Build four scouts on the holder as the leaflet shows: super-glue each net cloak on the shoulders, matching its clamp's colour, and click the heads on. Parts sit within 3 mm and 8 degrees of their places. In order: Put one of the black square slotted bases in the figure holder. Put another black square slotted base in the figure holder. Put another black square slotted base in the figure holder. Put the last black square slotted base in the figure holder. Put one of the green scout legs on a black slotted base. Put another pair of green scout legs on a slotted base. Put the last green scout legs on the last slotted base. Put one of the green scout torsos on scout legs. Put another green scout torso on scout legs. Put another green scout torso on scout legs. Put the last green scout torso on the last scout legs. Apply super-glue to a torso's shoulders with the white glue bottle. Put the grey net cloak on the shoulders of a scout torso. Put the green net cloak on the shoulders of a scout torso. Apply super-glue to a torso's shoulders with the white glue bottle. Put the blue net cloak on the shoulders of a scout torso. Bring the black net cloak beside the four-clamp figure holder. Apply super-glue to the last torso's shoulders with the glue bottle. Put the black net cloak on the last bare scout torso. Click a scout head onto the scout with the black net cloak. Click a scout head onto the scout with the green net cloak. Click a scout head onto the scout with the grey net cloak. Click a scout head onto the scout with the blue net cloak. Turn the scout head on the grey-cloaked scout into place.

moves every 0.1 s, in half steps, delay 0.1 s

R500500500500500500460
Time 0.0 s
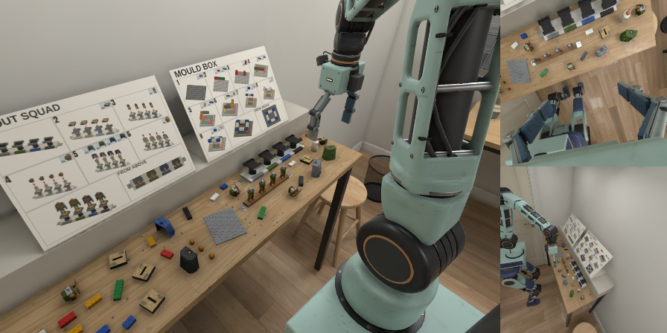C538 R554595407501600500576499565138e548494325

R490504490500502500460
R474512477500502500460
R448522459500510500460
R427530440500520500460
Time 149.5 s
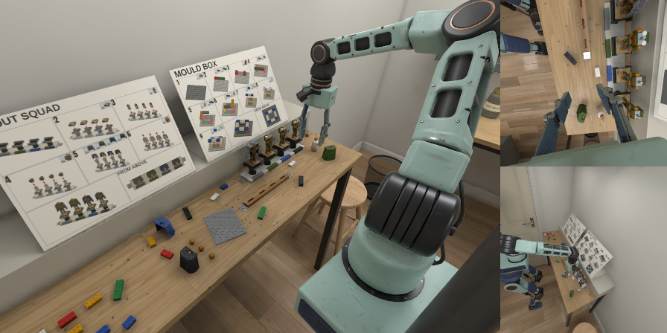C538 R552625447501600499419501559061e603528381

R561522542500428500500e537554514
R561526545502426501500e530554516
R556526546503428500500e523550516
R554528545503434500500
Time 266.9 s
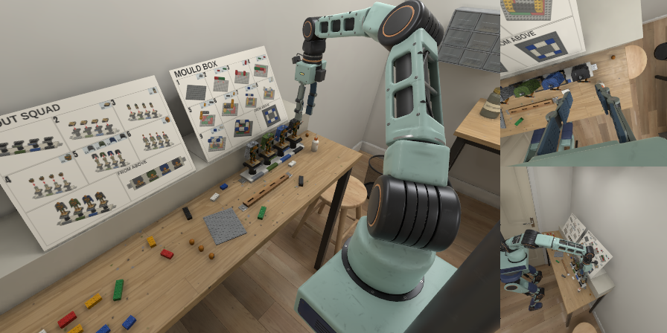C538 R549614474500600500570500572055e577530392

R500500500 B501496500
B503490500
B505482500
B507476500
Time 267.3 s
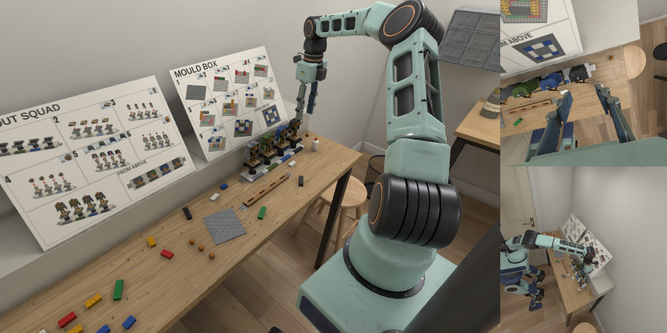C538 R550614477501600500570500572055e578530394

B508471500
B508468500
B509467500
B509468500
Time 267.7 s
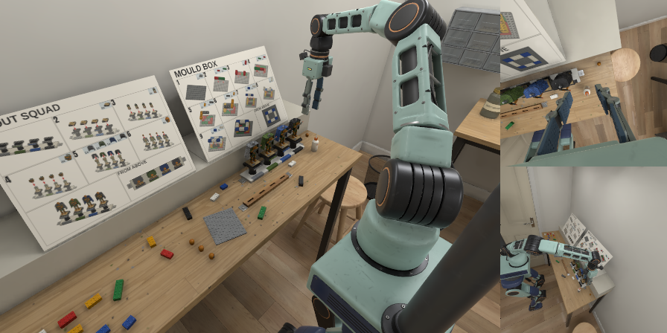C538 R557614486501600500570500572055e585530404

B508471500
B506476500
B505482500
B503488500
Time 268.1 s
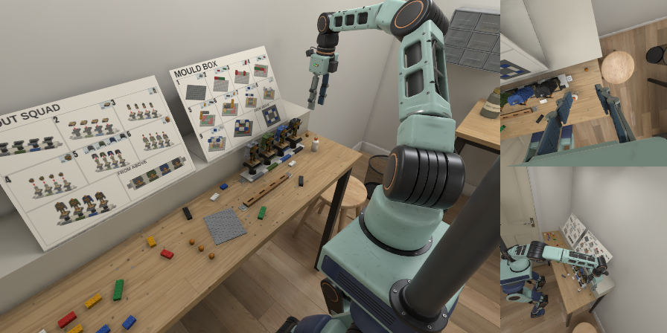C538 R565614498500600500570500572055e593530415

hold
hold
hold
hold
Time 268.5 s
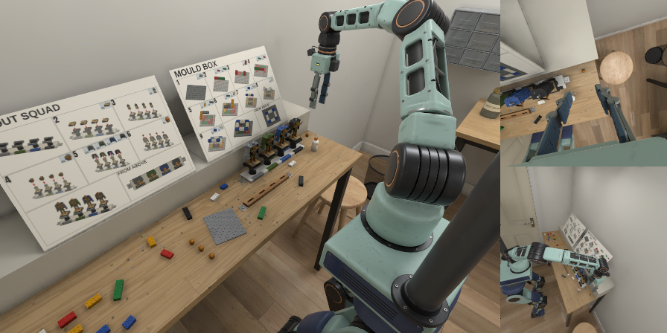C538 R566614499500600500570500572055e595530418

hold
hold
R500502500500500500472
R498518503500504500500
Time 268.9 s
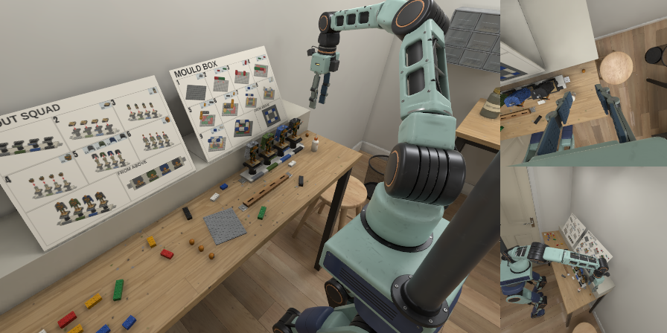C538 R566614499500600500570500572055e595530417

R495538507500512500500
R494566513500522500500
R493588517500530500500
R492598519500534500500
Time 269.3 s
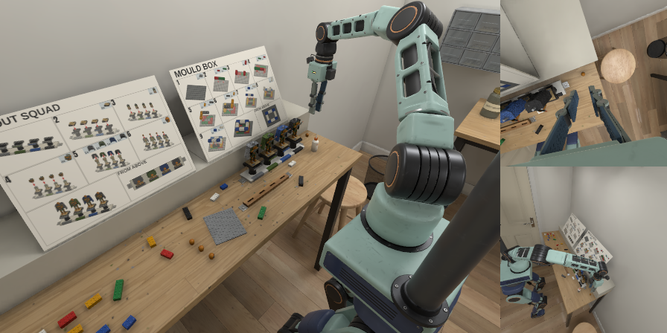C538 R565625501500600500578500563027e594534420

R491596516502534501500
R495576511502526501500
R498550506502514501500
R498524503503506500500
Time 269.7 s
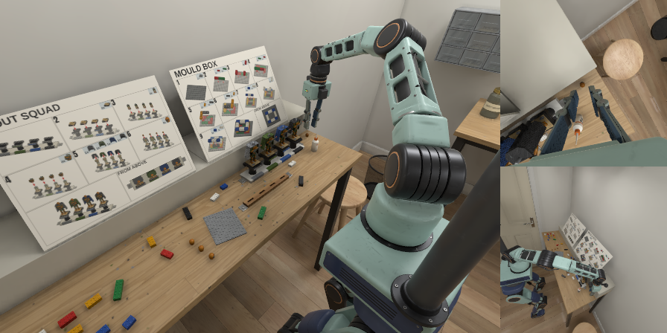C538 R564643504500600500589500545027e591543426

R500508500501502498500
hold
hold
R498504503500498500500
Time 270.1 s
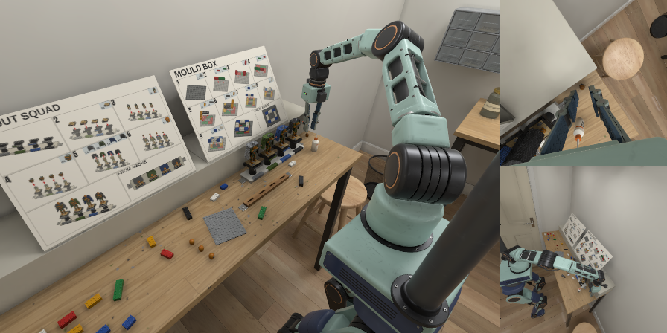C538 R564645504500600500590500543027e590544426

R495510504500496500500e504514505
R495516504
R495522504499498502500
R496528502
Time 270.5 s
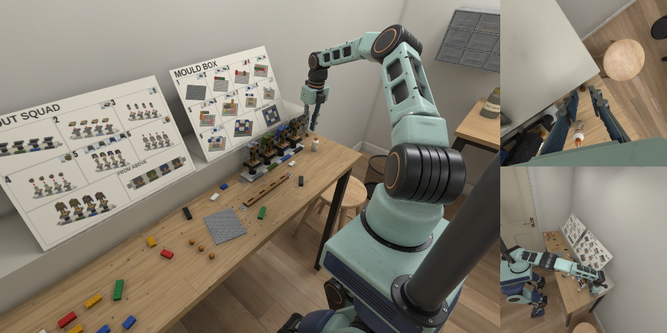C538 R563648505500600500589500545027e590547427

R499532502500498500500
R500524500
R500510500
R500502500
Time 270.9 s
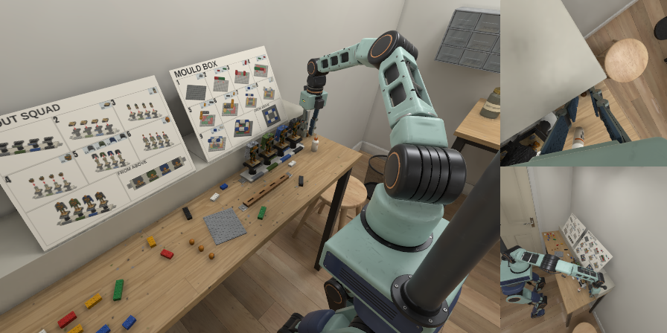C538 R563653505500600500589500546027e590550429

hold
R500500500500500500480
hold
hold
hold
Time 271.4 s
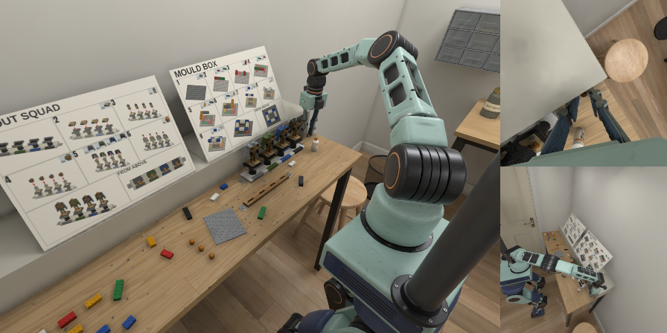C538 R563654505500600500589500546020e590550429

hold
hold
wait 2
R500492500
R500482500500502500500
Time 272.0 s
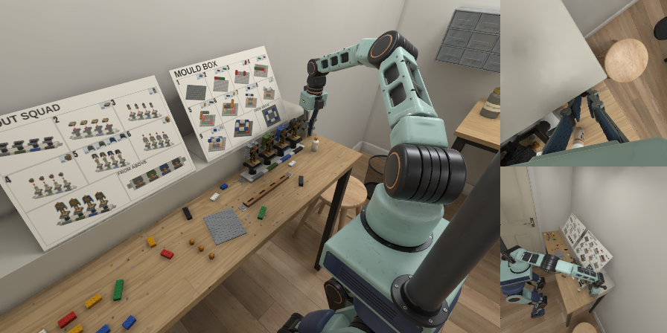C538 R563653505500600500589500546014e590550429

R501470496500514500500
R501466488500528500500
R501464481500546500500
R502464477498562499500
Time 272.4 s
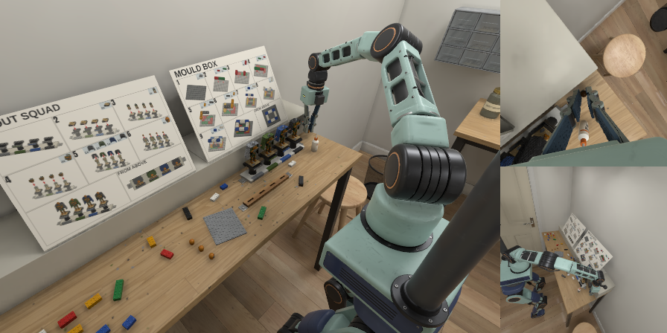C538 R563647504500600500595500532014e590546427

R499464473498570499500
R499466470498570499500
R502468470497568500500e498458474
R500468468499570502500e497458473
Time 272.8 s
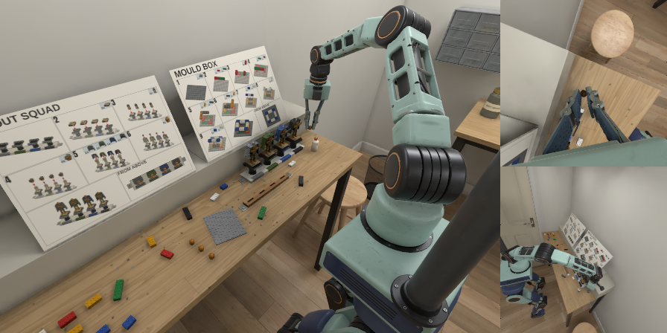C538 R563639498501600500598500481014e588535422

R497468469498570499500e491458472
R496468468498568499500
R492468470498570499500
R492468470498570499500
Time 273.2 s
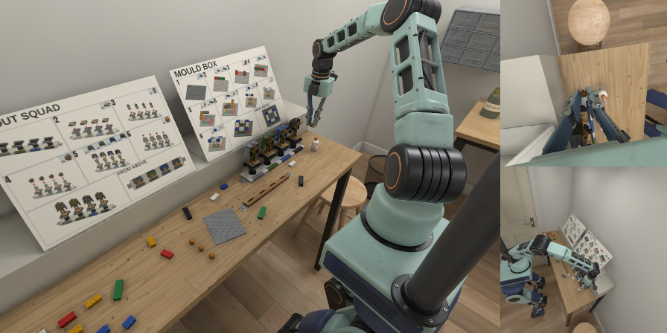C538 R562633492500600500580500440014e586526416

R488468472498568499500
R487468474497568500500
R482468477499568502500
R478468480500570500500
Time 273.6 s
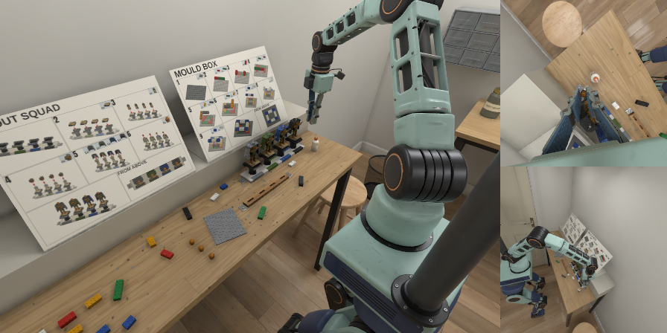C538 R560625485500600500532500405014e581518409

R474470482498568499500e476482478
R470468487498570499500e477486481
R468470490498570499500e474488484
R467470492498570499500e471490485
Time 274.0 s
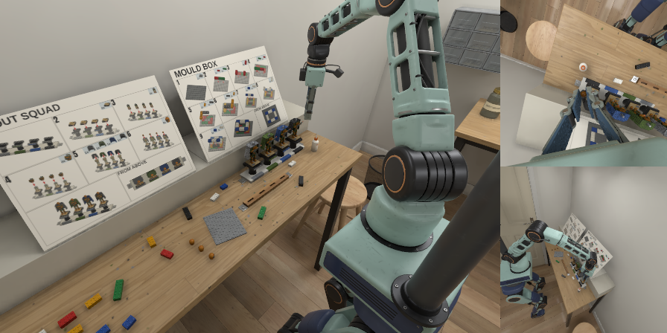C538 R554618481500600500480500402014e576514404

R464474492500568500500e473492486
R466478493500564500500
R469484495500548500500
R472492498500528500500
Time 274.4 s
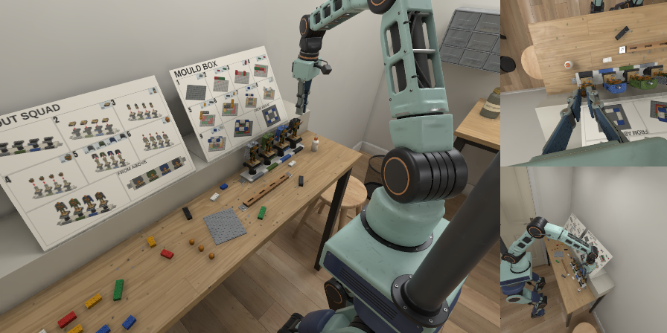C538 R546613480500600500437500423014e570512401

R484498499
R493500500
R500500500499500502500
hold
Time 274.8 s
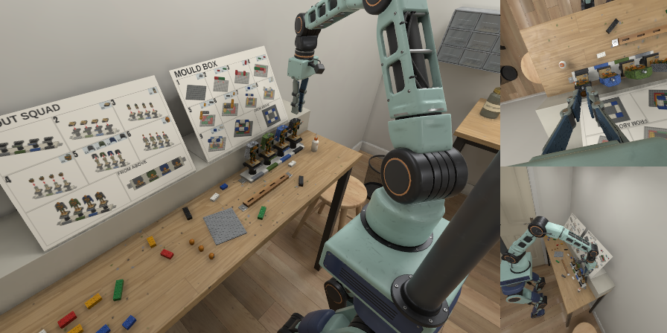C538 R543612480500600500431500428014e567512401

R500500500500500500500
R500500500
R499504502
R499506504
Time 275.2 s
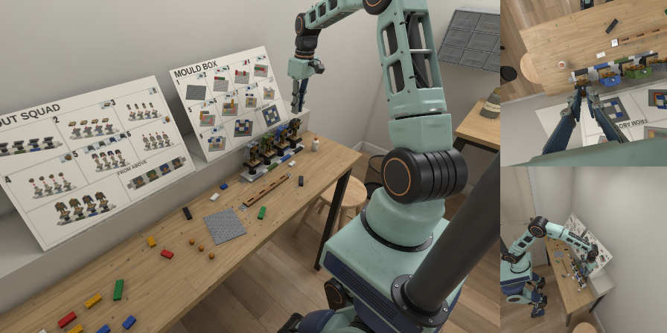C538 R543612480500600500431500428014e567512401

R498510506500502500500
R498514506
R499516502
R504514498
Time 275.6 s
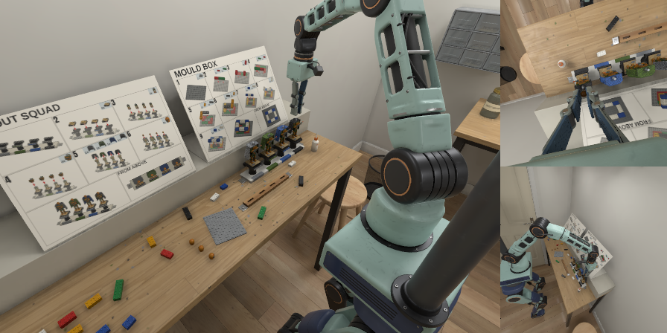C538 R543614481500600500430500428014e567513402

R505512496
R505510496
R502510497
R502508497
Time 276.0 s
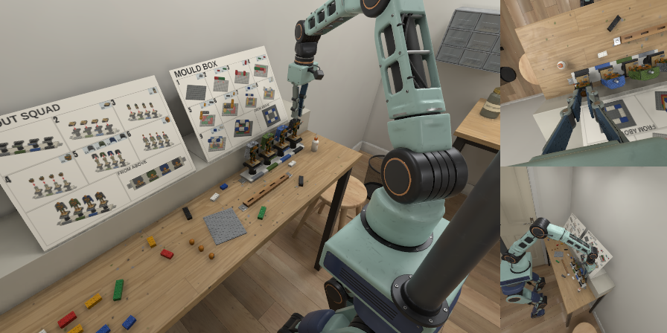C538 R544618480500600500430500428014e567513403

R501510498
R500510500
R499506502
hold
